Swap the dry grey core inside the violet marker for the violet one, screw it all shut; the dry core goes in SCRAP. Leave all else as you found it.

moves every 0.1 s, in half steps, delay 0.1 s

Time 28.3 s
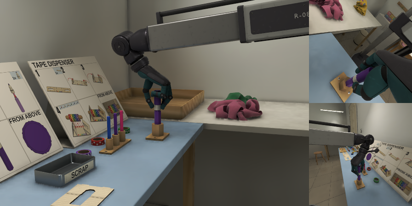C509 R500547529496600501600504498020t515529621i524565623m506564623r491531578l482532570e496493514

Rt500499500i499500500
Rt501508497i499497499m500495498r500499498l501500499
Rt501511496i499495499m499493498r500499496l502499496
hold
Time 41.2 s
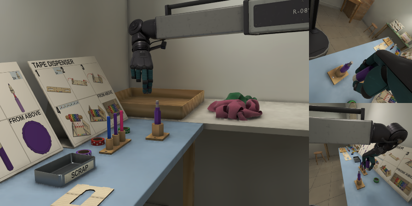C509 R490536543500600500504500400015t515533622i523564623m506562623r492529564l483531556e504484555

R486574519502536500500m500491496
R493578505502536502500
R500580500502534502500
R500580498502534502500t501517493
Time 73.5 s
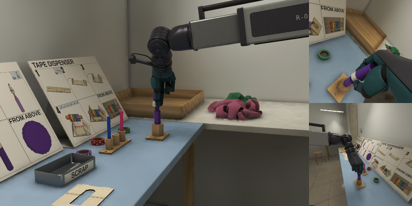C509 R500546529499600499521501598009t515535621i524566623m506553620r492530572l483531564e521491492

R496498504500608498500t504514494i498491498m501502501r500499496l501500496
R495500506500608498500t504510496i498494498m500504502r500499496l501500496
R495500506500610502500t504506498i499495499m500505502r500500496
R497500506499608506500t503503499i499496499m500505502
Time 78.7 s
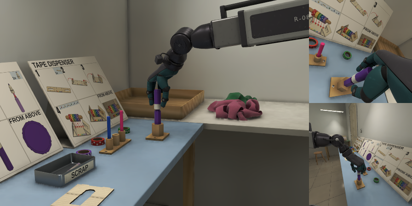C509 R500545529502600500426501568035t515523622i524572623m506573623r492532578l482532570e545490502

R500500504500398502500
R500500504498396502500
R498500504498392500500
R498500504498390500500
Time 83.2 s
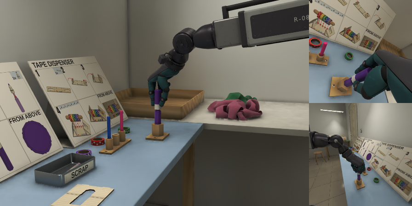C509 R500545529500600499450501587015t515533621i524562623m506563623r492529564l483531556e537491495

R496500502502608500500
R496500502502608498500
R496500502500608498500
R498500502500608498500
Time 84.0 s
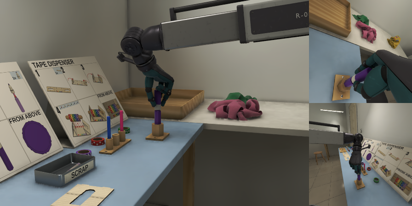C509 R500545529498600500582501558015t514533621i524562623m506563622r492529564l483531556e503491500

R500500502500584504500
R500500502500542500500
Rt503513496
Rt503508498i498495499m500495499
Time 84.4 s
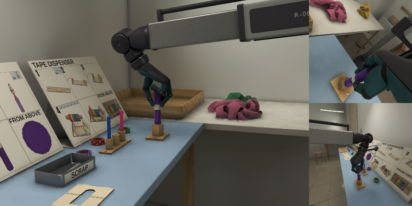C509 R500545529497600502600503503015t514533621i524562623m506563622r492529564l483531556e496491513

hold
Rt501504498i499497499m500498499r500500499
Rt499501500i501500500m500500499r500500499
Rt499500500i501500500m500501500r499500500
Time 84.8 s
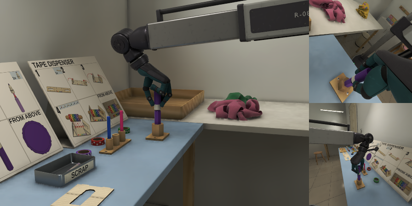C509 R500545529497600502600503503016t515532621i524563623m506563623r492529564l483531556e496491513

Ri500501500m500501500r499500500
Rt500500499m500501500r500500499
Rt500499499i500501500m500502499r501500500
Rt500498499i500502500m500502499
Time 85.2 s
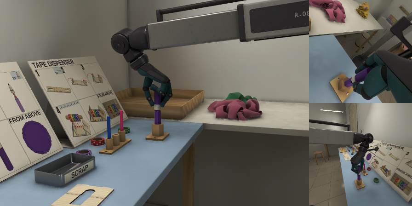C509 R500545529497600502600503503019t515531621i524564623m506565623r492529564l483531556e496491513

Rt500498500m500502500
R498500500498476498500t500496500i500505500m500504500r499500503l500500502
R498500500498434496500t500497501m500503501r499499505l499500505
R500498500501404494500t500497501r499501509l500500506
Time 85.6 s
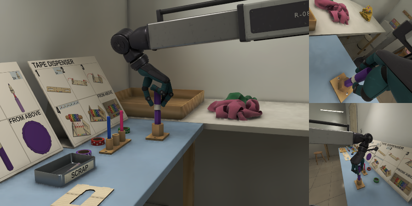C509 R500545529498600500597502525026t515527621i524569623m506569622r492528567l483531558e497491508

R500498498500392496500i499501500l500501509
R500500498502390498500r499503507l500501507
R500500498502390500500r500501503l500501504
R502500498502392500500r500501503l500501502
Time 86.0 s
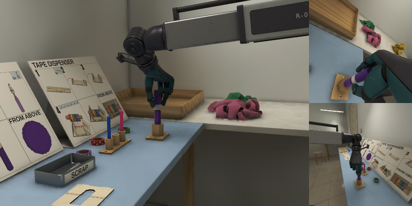C509 R500545529500600499559501581029t515526622i524570623m506569623r491530575l482532567e507491497

R502500498502392500500l500501502
R502500500502392500500l500500504
R502500500500390502500l500500503
R502500500500392502500
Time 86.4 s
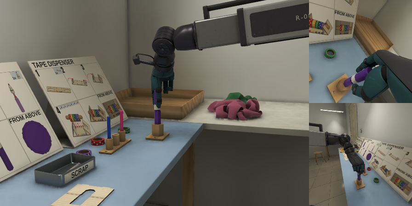C509 R500545529501600499483501599029t515526622i523570623m506569623r492531578l482532569e528491492

R502498502500396502500
R502500504500396502500
R500500504500400502500
R500500504500400502500
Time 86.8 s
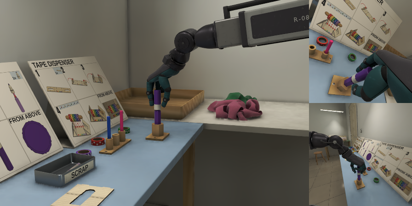C509 R501545529502600500414502552029t515526622i523570623m506569623r492531578l482532570e546490504

R500500504498396502500
R500500504498394502500
R498500504498392502500
R496500504498392500500
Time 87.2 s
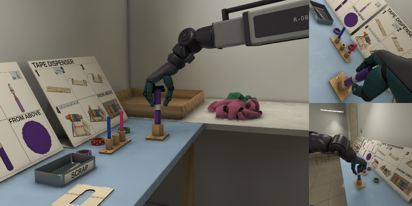C509 R501545529501600501401501487029t515526622i523570623m506569623r492531578l482532570e547491518

R496500504496390500500
R496500502496390500500
R496500502498392498500
R496500502498392498500
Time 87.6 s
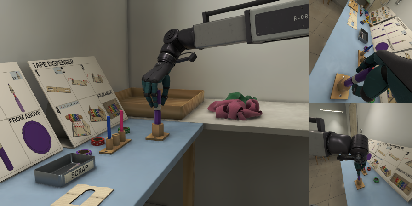C509 R500545530499600502449501414029t515526622i523570623m506569623r492531578l482532570e530491538

R496500502498392498500
R496500500500390498500
R496500498502392498500
R496498498504404500500
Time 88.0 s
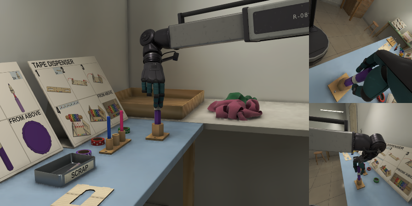C509 R500545530498600501525502403029t515526622i523570623m506569623r492531578l482532570e510491540

R498498500502444500500
R500498500502480498500
hold
R498500500t500503500i500498500m500497500
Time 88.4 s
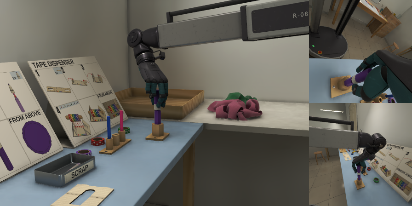C509 R500545530497600502549504413029t515526622i523570623m506569623r492531578l482532570e505491537

R498500500t500505500i500495500m500495500
Rm500495500
Rt500505500i500495500m500495500
Rt501502500i500498500m500499500
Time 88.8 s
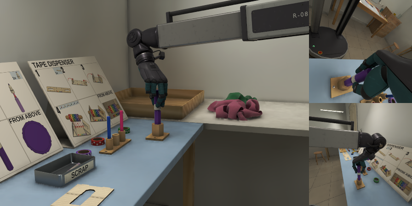C509 R500545529497600502549504413020t515530622i523565623m506565623r492531578l482532570e505491537

Rt501511497i499494499m500494498r500500498l500500499
Rt503521491i499489497m500489495r500499496l501499496
Rt503525489i498487496m499487494
R500500500498514500500t503522490r500499496l502499496
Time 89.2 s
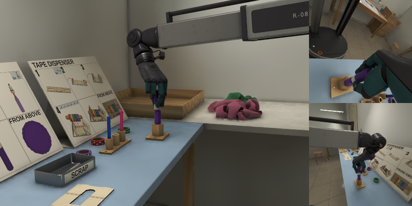C509 R500545530497600502549504413014t515533621i524563623m506563623r492530575l482531567e505491537

R500500502496554498500t502522491i498487497m499487495r500499496l502500496
R500500502494590495500r500499496l501500496
R500500500496604498500t502521491m500488495r500499496l501499496
R502500500498608502500t502518493i498490498m500490496r500499496l500499496
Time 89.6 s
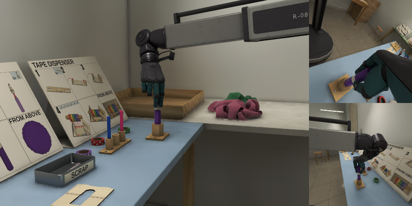C509 R500545530501600501496501400014t514533621i524562623m505562623r492529571l484531562e516491542

R502500500500610502500t502514495i499493498m501492497r500499496
R502500500500610502500t502510497i499495499m501494498r500499496l500500498
R500500500500610502500t502507498i499496499m501496498r500499496l500501498
R502502500500610504500t502505499i499498500m500497499r500500497
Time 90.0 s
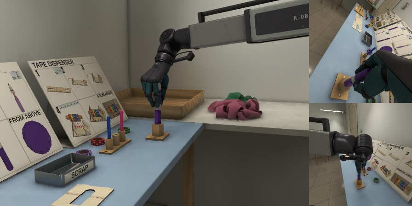C509 R500545530501600500433501426015t514533622i524562623m506563623r492528567l483530558e531491538

R502502498502610504500t501504499r500501498l500501501
R502500498502610502500t501505499r500502500l500500503
R500500498502608502500t501507498i499496499m500495498
R500500498502606502500t502508498m500494498r499501498l501500501
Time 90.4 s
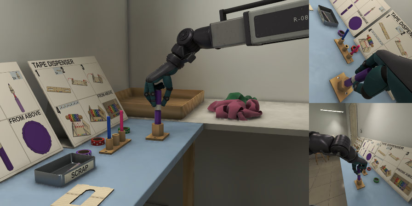C509 R501545529501600499400501507016t515532622i524564623m507564623r492529567l483531559e547491517

R498500498502604502500i499495499
R496500498502600502500t502511496i499493498m499492497l501500499
R496500498502600500500t501513495i499492498m499491496r500500497
R496500498502602500500l501500499
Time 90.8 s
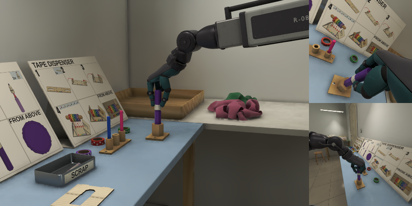C509 R501545529500600498425501566015t515533622i524563623m506563623r492530566l483531558e546491504

R496500498504606500500t502515494i499492498
R496500500504608498500t502517493i498491498m500490496
R496498500502610498500t503518493i498490498
R496498500500610498500
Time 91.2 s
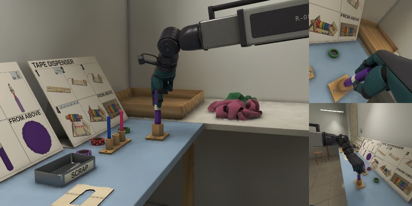C509 R500546529499600499503501600015t515533621i524563623m507563623r492529564l483531557e526491492

R496500500500610498500t502517494
R496500502500608498500t502515495i499491498m499491497
R496500502500608498500t502513495i499493498m499493497
R498500502500610498500t502511497i499495499m499494498
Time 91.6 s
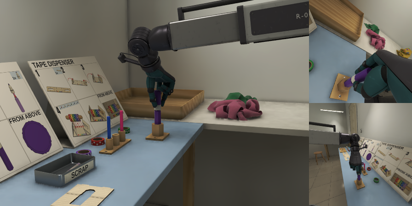C509 R500546529498600500573501568015t515532622i524562623m506562623r492529564l483531557e505492498

R498500502500610502500t502508497i499497499m500495498
R498500502500604504500t502506498m500497498r500500499
R500500502498568502500t500503499i500498499m500499499l501500500
R500500502498528500500t499500500i500499500m500499500r499500500l499500500
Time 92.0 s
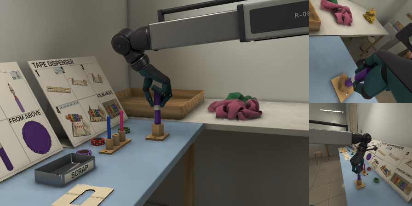C509 R500546529497600502600503506016t515532622i524563623m506563623r492529564l483531557e496491512

Rt500499500i500500501m500500501r499500500l500500501
Rm500501500r500500501l500500501
Rt500499500i500501500r501500500l501500500
Rt500498500i500503500m500503499
Rr500500499
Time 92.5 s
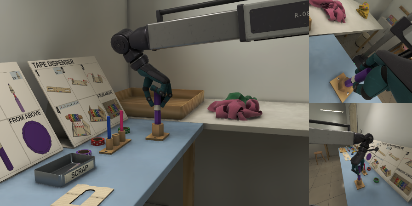C509 R500545529497600501600503504020t514530622i524565623m506565623r493529565l483531557e496491513

Rr499500501l500500502
Rr499501505l500500506
Rt501500500r499501506l500500505
Rl500501508
Rr500501503
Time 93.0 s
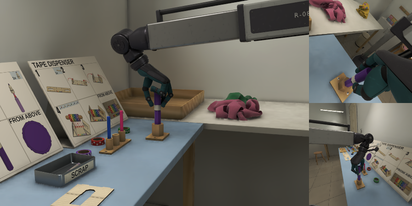C509 R500546529497600501600503504023t515529622i524566623m506567622r492530570l482531562e496491513

Rr500501503l500501504
Rr500501503l500501502
R498500500500496500500t500499500i499501499r499501503l500501502
R498500500498460498500t500497500i499503499m500503500l500501502
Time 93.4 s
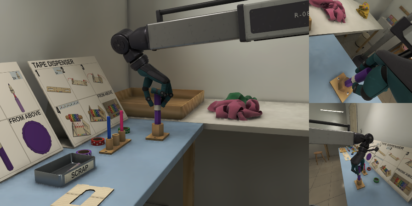C509 R500545529497600501600503504023t515529622i524566623m506567622r492531574l482532566e496491513

R500500500499418494500r500500502l500501502
R500500498501396494500i500502500
R500500496502392498500
R500498498502392500500r500500501l501500503
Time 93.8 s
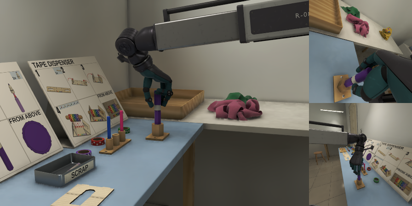C509 R500546529500600499575501566029t515526622i523569623m506570622r492532577l482533568e504492499

R502498498502390500500
R502500498502390500500l500500501
R502500500502390500500l500500501
R502500500502392500500
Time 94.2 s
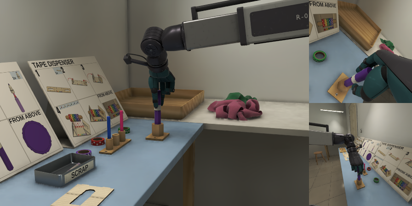C509 R500546529501600499505501600029t515526622i523569623m506570622r491532578l482532570e525491492

R502500500502392500500
R502500502500392502500
R502500502500394502500
R502500504500398502500
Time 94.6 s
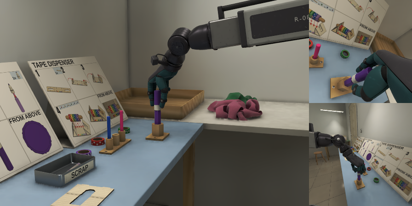C509 R500546529502600499433502574029t515526622i523569623m506570622r491532578l482532571e542491499

R502500504500400502500
R500500504500398502500
R500500504500394502500
R498500504498392502500
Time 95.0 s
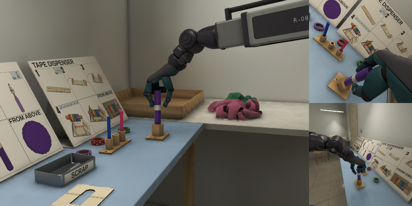C509 R501546529501600501400501508029t515526622i523569623m506570622r491532578l482532571e547491515

R496500504496390500500
R496500502498390500500
R496500502498390500500
R498500502498392498500
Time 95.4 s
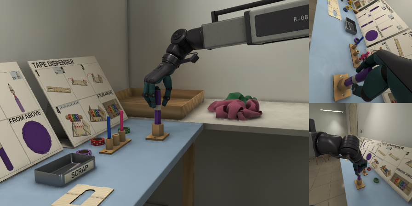C509 R500546529500600502425501434029t515526622i523569623m506570622r491532578l482532571e537491533

R496500504496392498500
R496500502496390498500
R496500500498390498500
R496500500502392498500
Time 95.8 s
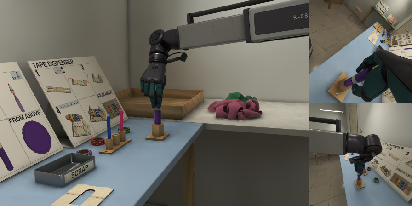C509 R500546530499600501495501400029t515526622i523569623m506570622r491532578l482532571e517492542

R496500500504392500500
R498498498504418500500
R498498498502462498500
hold
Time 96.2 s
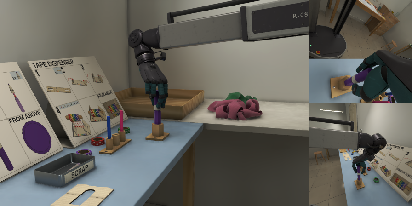C509 R500545529497600502549503413029t515526622i523569623m506570622r491532578l482532571e505491537

Rm500501500
R500500500500500500500t500504500i500496500m500497500
Rt500505500i500495500m500496500
Ri500495500
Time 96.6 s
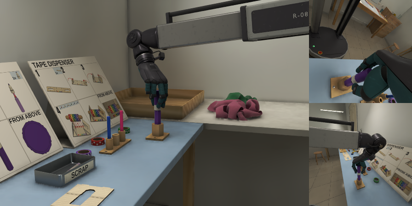C509 R500545529497600502549503413023t515529622i524566623m506568622r491532578l482532571e505491537

Rt500504500i500496500m500496500
Rt500503500m500496500
Rt500499500i500499500m500496500
Rt501508497i499495499m500498499r500499498l501500499
Rt502516494i499491498m500495497r500499496l501499496
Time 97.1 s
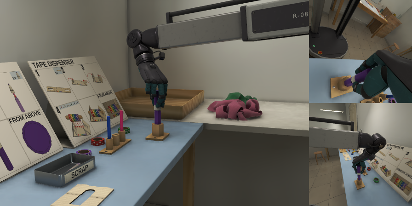C509 R500545529497600502549503413019t515530622i524564623m506564623r491532578l482532571e505491537

Rt502520492i499490497m500493496l502499496
Ri498489497m500492496r500499496l502499496
R498500502498528498500t503519492r500499496l502500496
R500500502496570496500t503520492i498489497m499491497r500499496l501499496
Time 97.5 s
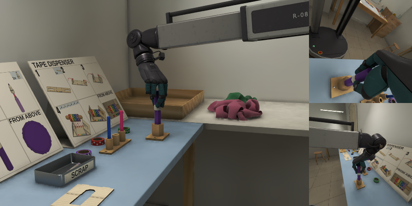C509 R500546529497600502549503413015t515533621i524562623m506564622r492531575l483531566e505491537

R500500502496598498500t503519493i498488497r500499496l501499496
R502500500496608500500t503521491i498486496m499489496r500499496l500499496
R502500500498610502500t504524490i498484496m500488495r500499496
R502500500500610502500t504525489m500487495r500499496l500500498
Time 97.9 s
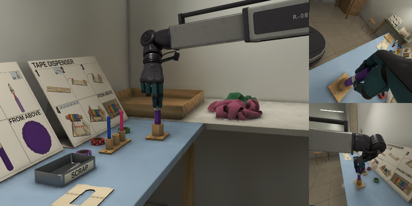C509 R500546530501600500479501402014t515534621i524563623m505563622r492529570l483530560e523492541

R502500498500610502500m500488495r500499496l501501498
R502500498500610502500t503522491i497487497m500489496r500500496
R500500498502610504500t503517493i497490497m500493497r500500496l500501498
R500500498502608502500t503512496i497493498m500495498
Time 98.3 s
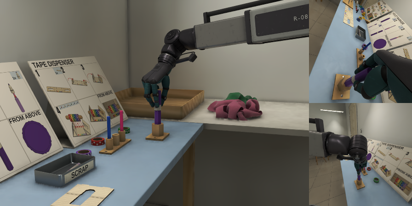C509 R500546530502600500421501439014t514534621i525561623m506563622r492528567l484531558e538491533

R500500498502610502500t503509497i498495499m500497499r500500497
R500500500502610502500t503507498m500497499
R500500498502608502500i499495499
R498500498502602502500t502511496i499492498m500495498l501500501
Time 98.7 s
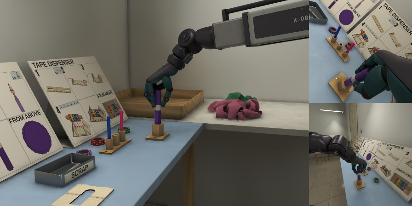C509 R501546529501600499403502525016t515533621i524563623m506564622r492529564l483531556e547491510

R498500498504600502500t502516494i498490498m500493497
R498500498504600500500t502517493i498489497m500492496
R496500498502604500500t503522491i497486496m499490495
R496498500502608500500t503521491m499490496
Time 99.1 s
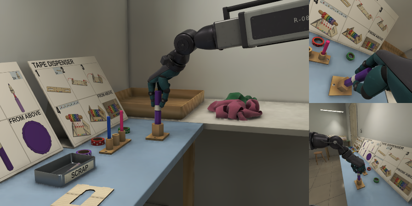C509 R501546529500600498445501584015t515533621i524563623m507563622r492529564l483531556e538491496

R496498500502608500500t504524490i498485496m499489496
R496500500502608498500t504525488m500488495
R496500502502610498500t504524489m500489495
R496500502500610498500t503521491i497488496m500491496
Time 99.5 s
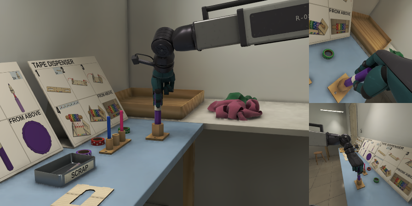C509 R500546529499600499521501598014t515533621i525561623m506563622r492529564l483531556e519492493

R496500502500610498500t503517493i497490497m500493497
R496500502500610498500t502513495i498492498m500495498
R498500502498610500500t502514495i498491498m500494498
R500500502498610502500t503516494i498489497m500493497
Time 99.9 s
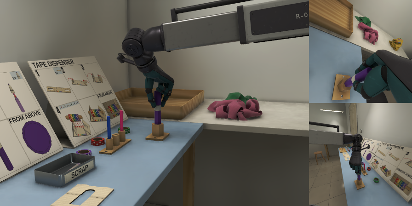C509 R500546529498600500579501561015t515533621i524563623m506563622r492529564l483531556e503492500

R500500502500592504500t502510497i499493499m500495499
R500500502500552502500t500502500i500499500m500499500r500500499l500500501
R500500500498516500500t500499500i500501500m500501500r499500500l499500500
Ri500501500r499500500l501500500
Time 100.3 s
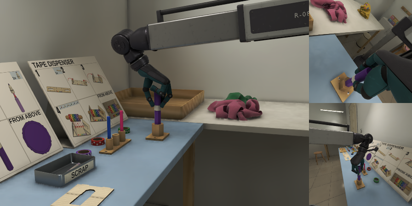C509 R500546529497600502600503503017t515532622i524563623m506564622r492529564l483531556e496492513

Ri500501500m500501500r501500500l501500500
Rt500500499i500502500m500501500r501500500l501500500
Rt500499500m500502500
Rt500499500
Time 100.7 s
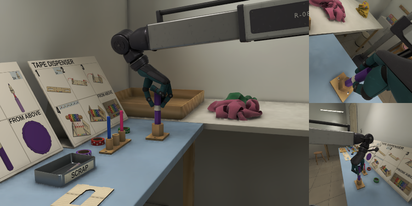C509 R500546529497600501600503503020t515531621i524565623m506566622r493529564l483531556e496492513

R500500500500484498500t500498500i500502500m500503500
R498500500498444496500t500496500i500503500m500503500r499500503l500500505
R498500498499408494500t500496500i499503500r499501506
R500498498500392496500l499501507
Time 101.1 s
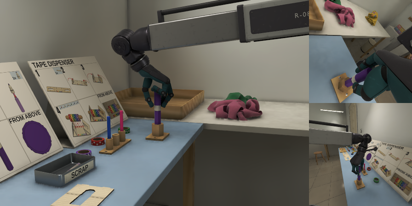C509 R499546529499600499592501539026t515527621i524568623m506569622r492529568l483531559e498492505

R500498498502390498500r499503506l500499507
R500500498502390500500i500501500r499502505l500501508
R502500498502390500500t500499501m500500501r500501503l500501506
R502500498502390500500r500500502l500502505
